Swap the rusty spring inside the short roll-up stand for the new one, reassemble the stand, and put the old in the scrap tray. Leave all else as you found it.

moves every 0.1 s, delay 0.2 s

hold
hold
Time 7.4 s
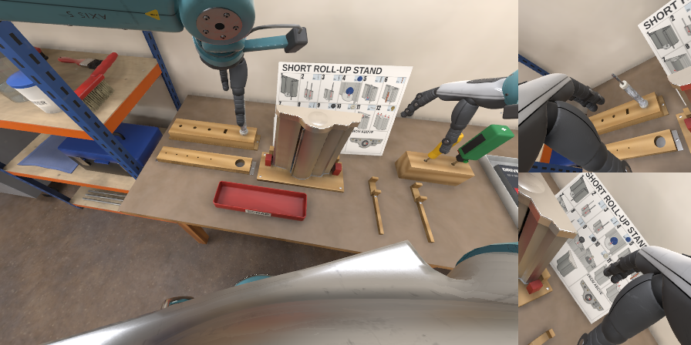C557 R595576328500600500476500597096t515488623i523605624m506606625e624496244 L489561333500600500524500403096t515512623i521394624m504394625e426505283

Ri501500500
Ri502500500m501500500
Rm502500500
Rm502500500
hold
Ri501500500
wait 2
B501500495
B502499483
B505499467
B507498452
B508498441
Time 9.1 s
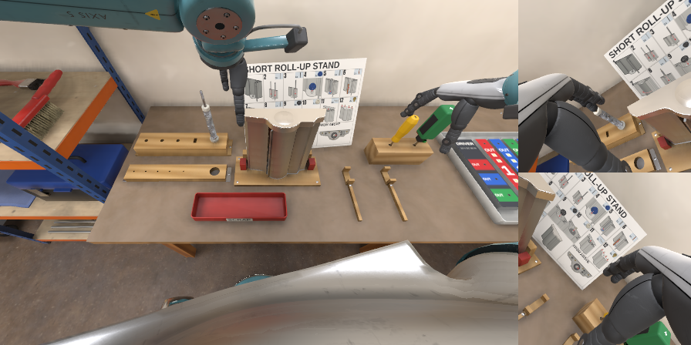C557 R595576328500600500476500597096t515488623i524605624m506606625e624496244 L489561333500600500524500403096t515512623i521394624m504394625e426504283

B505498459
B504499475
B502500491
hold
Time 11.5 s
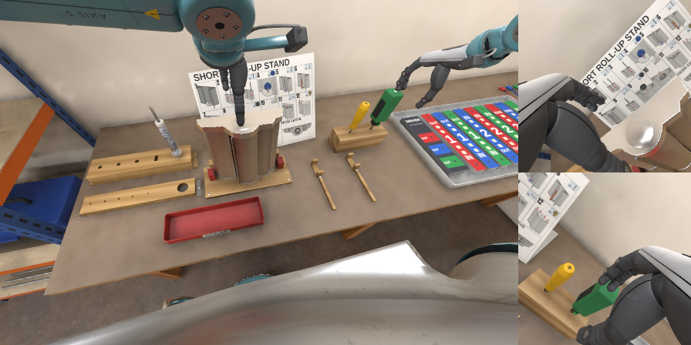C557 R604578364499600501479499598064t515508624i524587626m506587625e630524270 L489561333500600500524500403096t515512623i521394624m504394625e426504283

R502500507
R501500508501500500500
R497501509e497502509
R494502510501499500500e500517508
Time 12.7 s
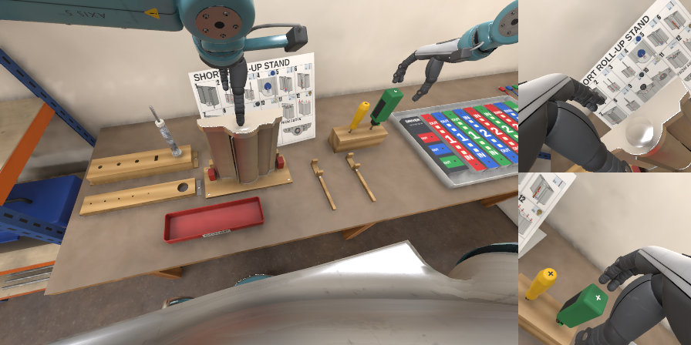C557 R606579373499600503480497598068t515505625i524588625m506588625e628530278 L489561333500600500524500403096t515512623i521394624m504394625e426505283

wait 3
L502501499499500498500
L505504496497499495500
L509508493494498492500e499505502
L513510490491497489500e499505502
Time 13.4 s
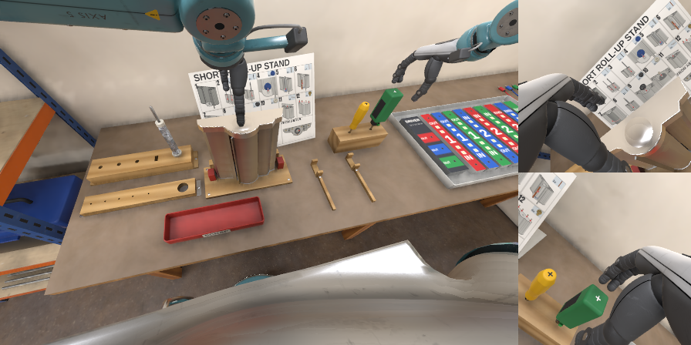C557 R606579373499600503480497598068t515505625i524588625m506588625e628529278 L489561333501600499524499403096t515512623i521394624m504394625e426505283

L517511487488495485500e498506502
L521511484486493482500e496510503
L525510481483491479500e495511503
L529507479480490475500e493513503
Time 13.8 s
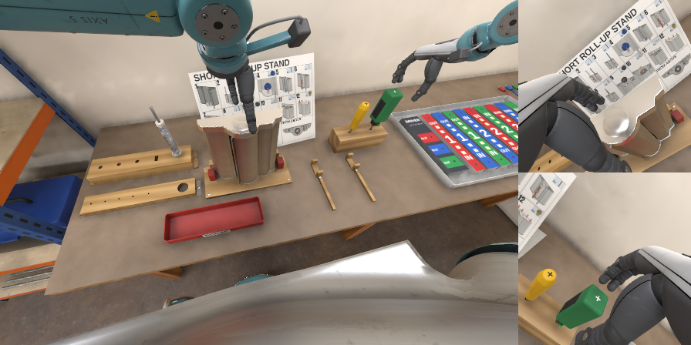C557 R606579373499600503480497598068t515505625i524588625m506588625e628529278 L495565328517598487527483405096t515512623i521394624m504394625e425507284

L532502478477487473500e492515503
R500500500e499498500 L534495478474484471500e493518504
Re500502500 L535488481470482469500e492520503
L534481486467479468500e492521503
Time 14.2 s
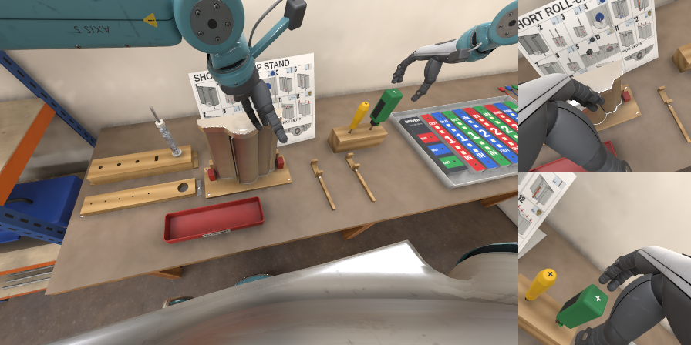C557 R606579373499600503480497598068t515505625i524588625m506588625e628529278 L509568319553578467529447420096t515512623i521394624m504394625e423513286

L531473494464476468500e491522502
L527467502460474467500e490523501
L520463513456472467500e491525501
L512462525453471468500e491526500
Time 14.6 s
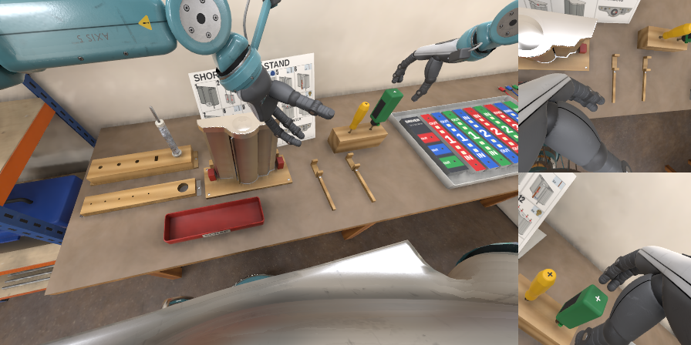C557 R606579373499600503480497598068t515505625i524588625m506588625e628529278 L525558312590526465512408464096t515512623i521394624m504394625e420521287

L504464536450470469500e492524499
L497467544446468470500e494519499
L493470547444467471500e496510499
L493475542445469474500
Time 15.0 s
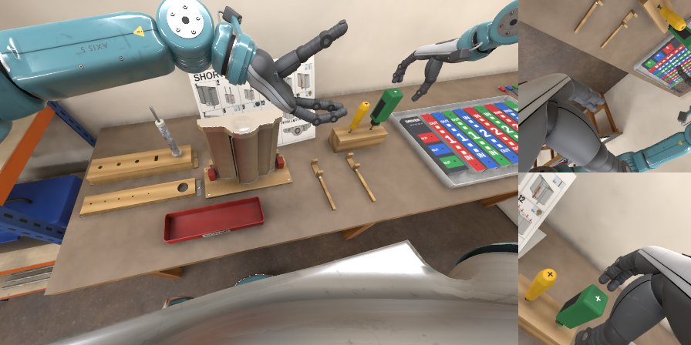C557 R606579373499600503480497598068t515505625i524588625m506588625e628529278 L532539324594469511467410528096t515512623i521394624m504394625e417531287

L495481533448472478500
L495487525452474480500
L493494520454474480500
L489502516455473480500e508479500
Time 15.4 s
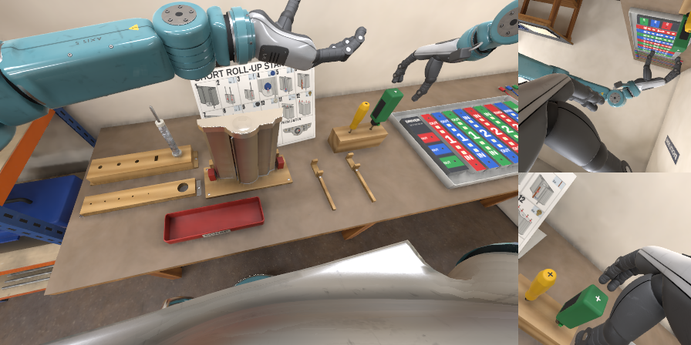C557 R606579373500600503480497598068t515505625i524588625m506588625e628529278 L528528345560475576421469553096t515512623i521394624m504394625e416531287

L486508512456473479500e508476499
L482514508457471478500e507477498
L479520506458469478500e507480498
L476524502460467479500e508484499
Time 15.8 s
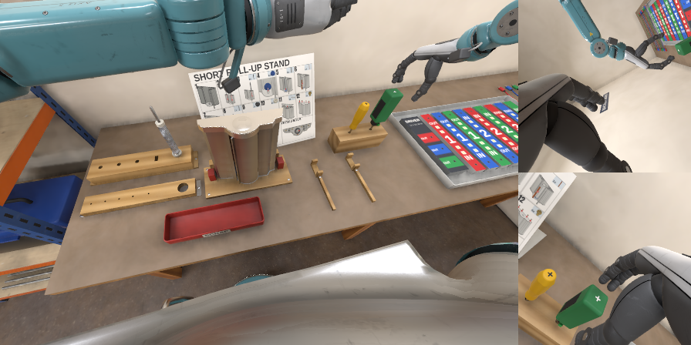C557 R606579373500600503480497598068t515505625i524588625m506588625e628529278 L522530353524523594405523519096t515512623i521394624m504394625e419522287

Re499498500 L475528499462466479500e509486499
L475528496465466480500e509485498
L475527493468466482500e508487498
L477524490472466484500e509490499
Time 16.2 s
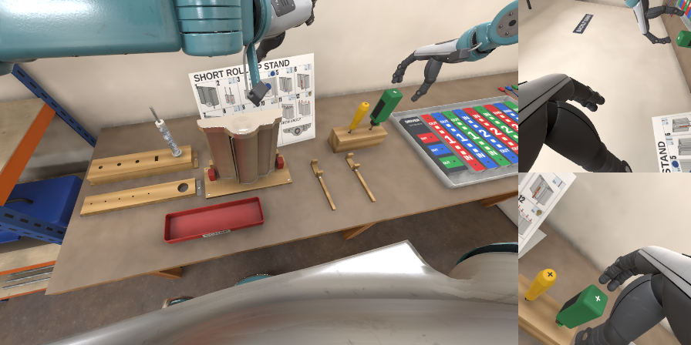C557 R606579373499600503480497598068t515505625i524588625m506588625e628529278 L511543353499571570424545453096t515512623i521394624m504394625e423515287

L479521488475467486500e508494500
L481518487479470489500e508494500
L484515486482474491500e506493499
L486512486485477493500e505494499
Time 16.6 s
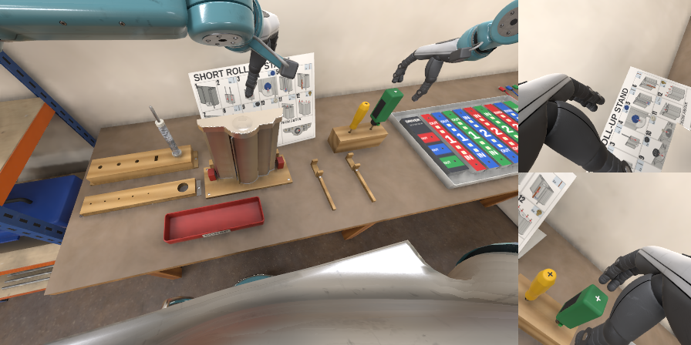C557 R606579373499600503480497598068t515505625i524588625m506588625e628529278 L500554347494595531470528409096t515512623i521394624m504394625e426511286

L488509487488480495500e505497500
L491506490491483497500e505495499
L494504492494488498500
L496503494496492499500
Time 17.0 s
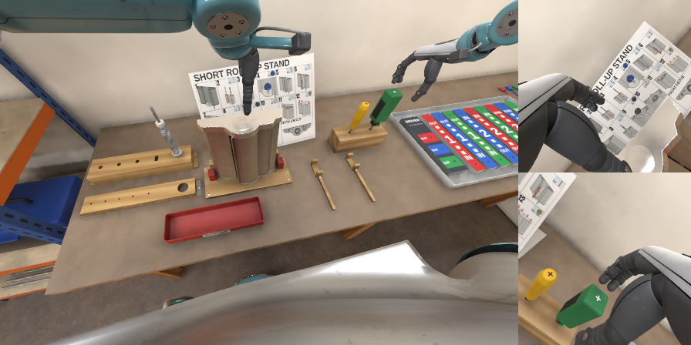C557 R606579373500600503480497598068t515505625i524588625m506588625e628529278 L494560340499600507507507400096t515512623i521394624m504394625e428509286

L498502496497496500500
hold
L500500500500500500500
hold
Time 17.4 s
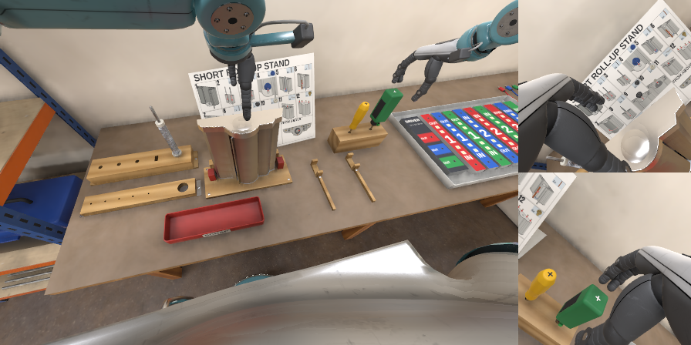C557 R606579373499600503480497598068t515505625i524588625m506588625e628529278 L492561337500600500520500402096t515512623i521394624m504394625e429508286

hold
R498494497
R496487495
R494479492
R493474490
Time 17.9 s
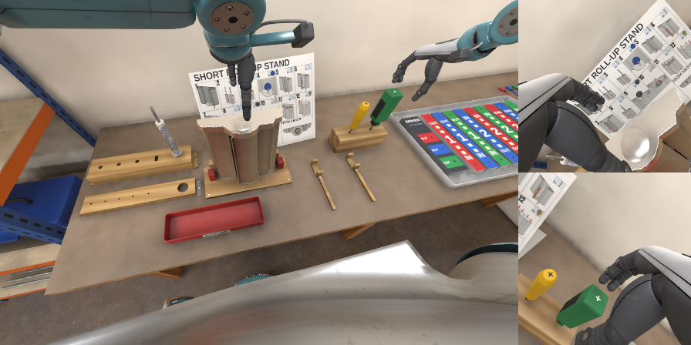C557 R605578373499600503480497598068t515505625i524588625m506588625e628529278 L492561337500600500521500402096t515512623i521394624m504394625e429508285

R494477490
R495484493
R497492496
hold
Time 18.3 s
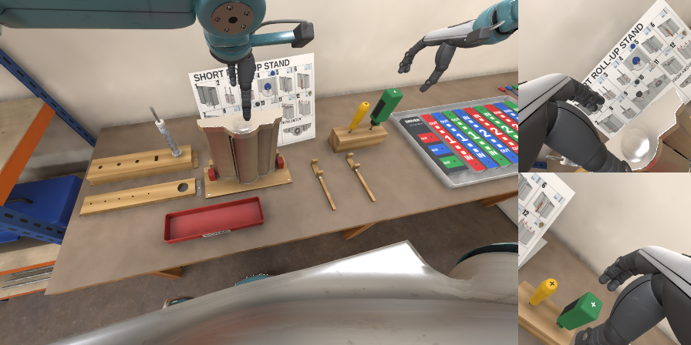C557 R603569369500600503480497598068t515505625i524588625m506588625e629529275 L492561337500600500520500402096t515512623i521394624m504394625e429508286

hold
hold
R500500501
R498500501500501501500
R496499501501502505500
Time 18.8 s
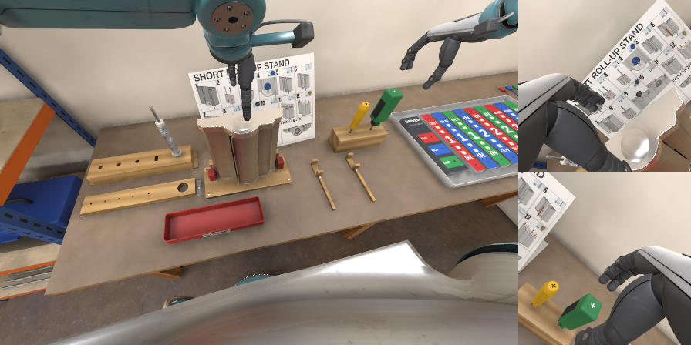C557 R602566368499600503480497598068t515505625i524588625m506588625e629529275 L492561337500600500520500402096t515512623i521394624m504394625e429508286

R492499501501504509500
R489498501501506512500
R486497502501507516500
R484494503501508520500
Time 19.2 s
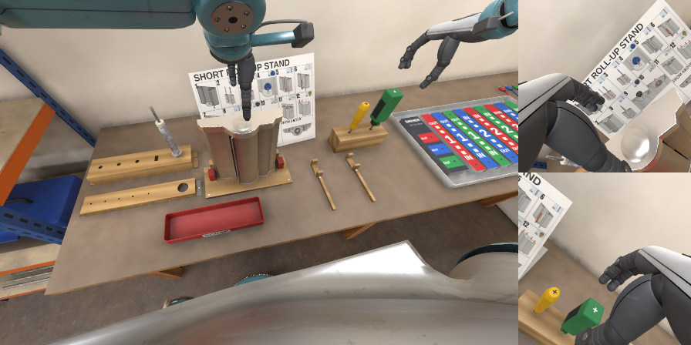C557 R600566368493600504484495599068t515505625i524588625m506588625e630530275 L492561337500600500520500402096t515512623i521394624m504394625e429508286

R482492504500510524500
R480490505499512528500
R479487506498514532500
R480483507497515535500
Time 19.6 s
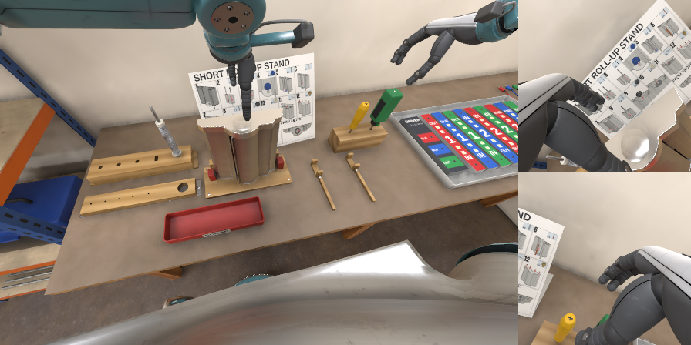C557 R592563370465594507498492600068t515505625i524588625m506588625e630531273 L492561337500600500520500402096t515512623i521394624m504394625e429508286

R482480508496516539500
R485477509495517543500
R489475511493518546500
R495474513491518549500
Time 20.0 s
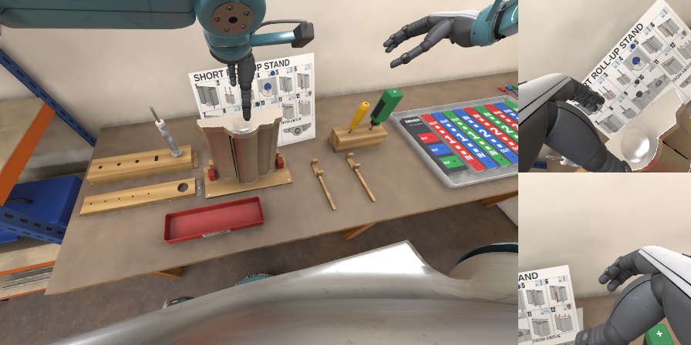C557 R582555373426565516523502597068t515505625i524588625m506588625e631534272 L492561337500600500520500402096t515512623i521394624m504394625e429508286

R502475515489518552500e501504498
R509477517487519555500e500503500
R515482518485519558500e500500501
R520489518484518559500e499499500
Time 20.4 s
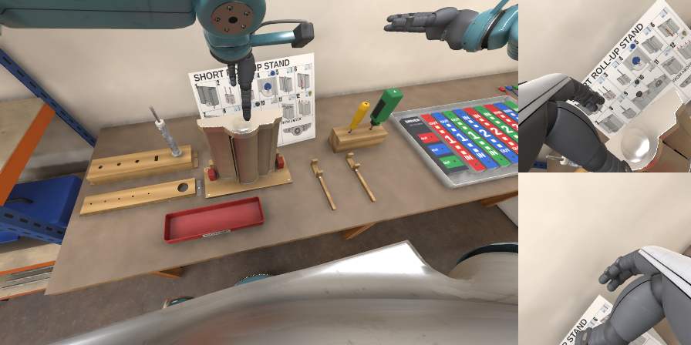C557 R578542379407504535534537586068t515505625i524588625m506588625e631536270 L492561337500600500520500402096t515512623i521394624m504394625e429508286

R526499519482518561500
R532508521478521571500
R536519523475524579500 Le501495499
R527529517481523569500e491461520
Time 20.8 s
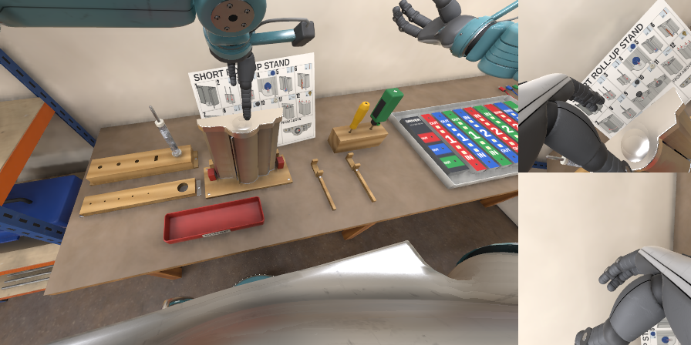C557 R586533386434453558512570570068t515505625i524588625m506588625e631536271 L492560337500600500520500402096t515512623i521394624m504394625e429508285

R524540511483527574500e484440529 Le501493500
R523563508480532588500
R520580507480537596500
R521578502480542594500
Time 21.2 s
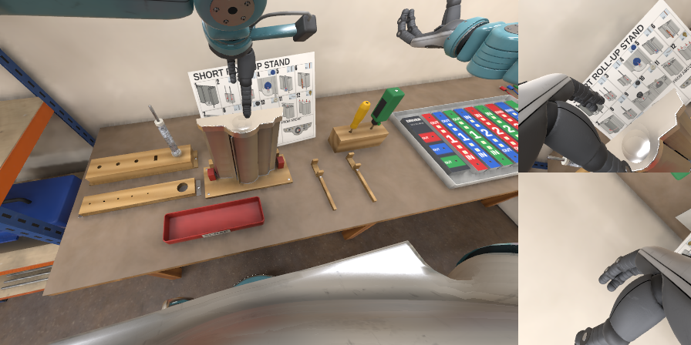C557 R599539394491448585473584548068t515505625i524588625m506588625e630533275 L492560337500600500520500402096t515512623i521394624m504394625e429507286

R524563494481543584500
R524538491483536561500
R522516493486527543500
R518506493489523537500
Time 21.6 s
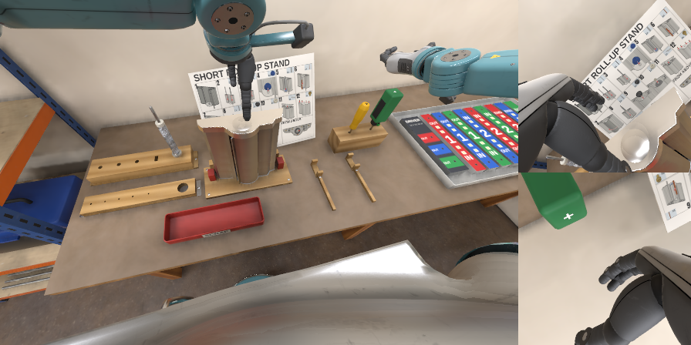C557 R610568394564506576428537558068t515505625i524588625m506588625e623523285 L492561337500600500521500402096t515512623i521394624m504394625e429508285

R512503491490521534500
R505501491490519533500
R500498491491518531500
R496496490491516530500
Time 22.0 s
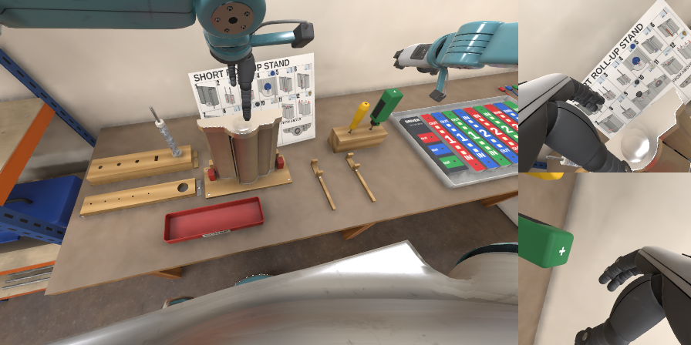C557 R618575390568558545439509579068t515505625i524588625m506588625e621517286 L492561337500600500520500402096t515512623i521394624m504394625e429508285

R494494490491514528500
R492493490492513525500
R490491491493511523500
R490490492494509521500
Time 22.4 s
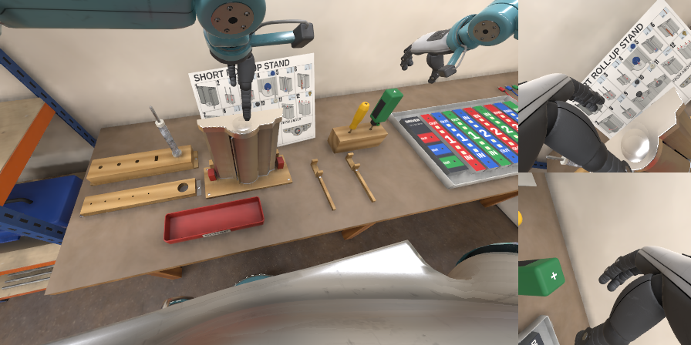C557 R616574385543587522459498591068t515505625i524588625m506588625e621513285 L492561337500600500520500402096t515512623i521394624m504394625e429508286

R490489493495507518500
R491490494495506516500
R493491495496505513500
R494492497497504510500
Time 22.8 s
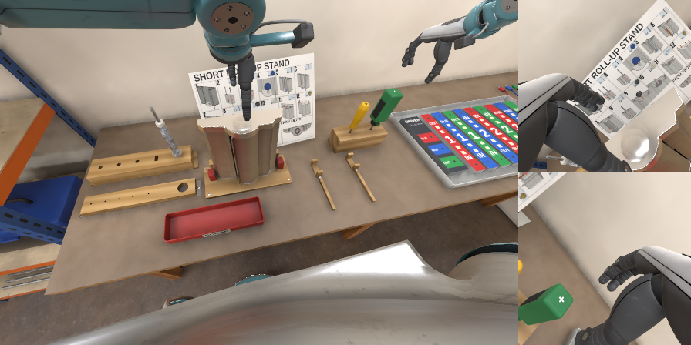C557 R611570381516598509473496596068t515505625i524588625m506588625e622514283 L492561337500600500520500402096t515512623i521394624m504394625e429508286

R495494498498502507500
R497497498499501504500
R499499499
hold
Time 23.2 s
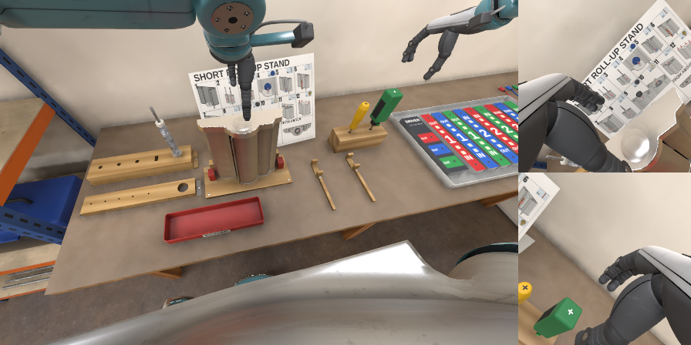C557 R607567379501600504479497598068t515505625i524588625m506588625e623515283 L492561337500600500520500402096t515512623i521394624m504394625e429508286

hold
R500507500
R500514500
R501522500
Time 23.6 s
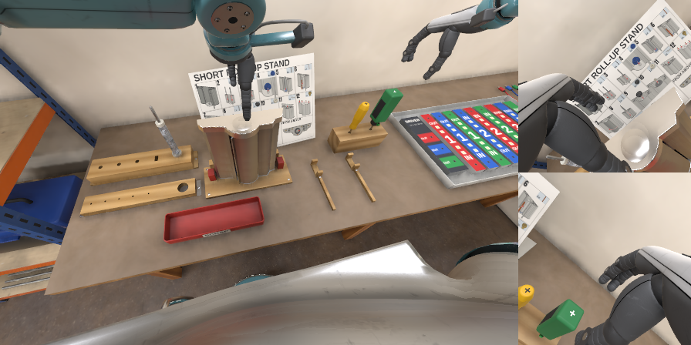C557 R607567379499600503480497598068t515505625i524588625m506588625e623515283 L492561337500600500520500402096t515512623i521394624m504394625e429508286

R501526500
R500524500499501500500
R500517500
R500509500500500500500
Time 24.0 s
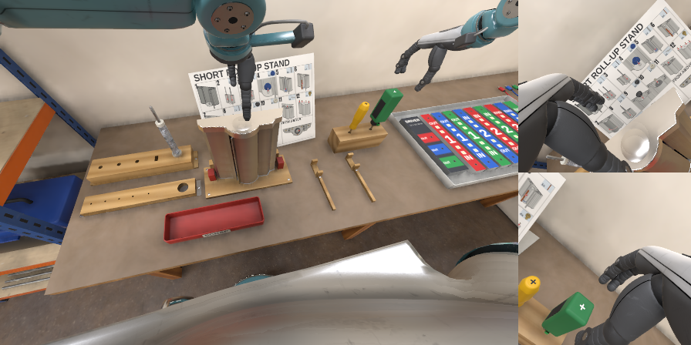C557 R607576378500600503480497598068t515505625i524588625m506588625e623518283 L492561337500600500520500402096t515512623i521394624m504394625e429508286

hold
hold
hold
R499507503
R498516507
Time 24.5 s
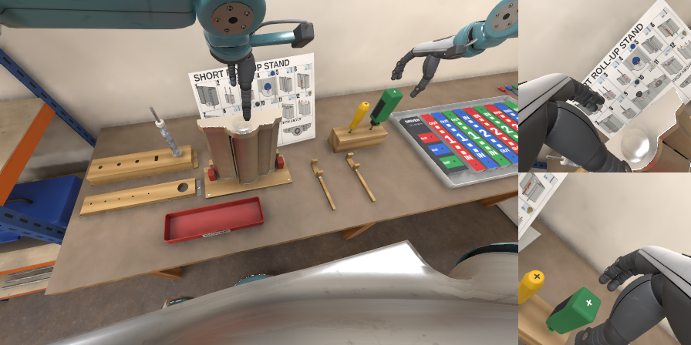C557 R607580378500600503480497598068t515505625i524588625m506588625e623519284 L492561337500600500520500402096t515512623i521394624m504394625e429508286

R497526509
R497534508500501500500
R499537505
R500536501
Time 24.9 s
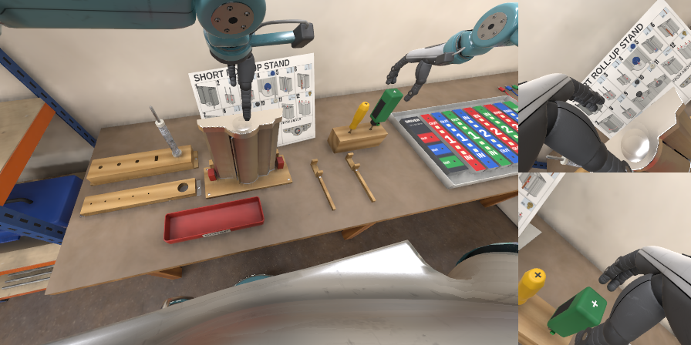C557 R607586381500600502480498598068t515505625i524588625m506588625e621520288 L492561337500600500520500402096t515512623i521394624m504394625e429508286

R500531500
R500525500
R500518500
R500510500
